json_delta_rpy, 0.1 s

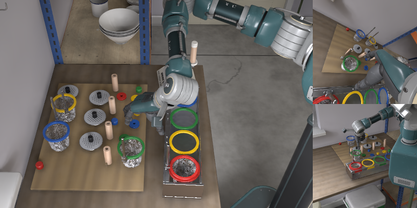R 467 -330 182, -7 -2 -100, 41 -91 -1, 93, tips 15 -7 124, 24 101 125, 7 101 125, -10 40 66, -22 39 59. Base. Camera 915 239 1047, -45 -52 -73, -76 65 1

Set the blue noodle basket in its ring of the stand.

{"arm": {"position": {"x": 10.8, "y": -21.4, "z": 2.3}, "rotation": {"roll": -0.2, "pitch": 0.7, "yaw": 3.3}}}
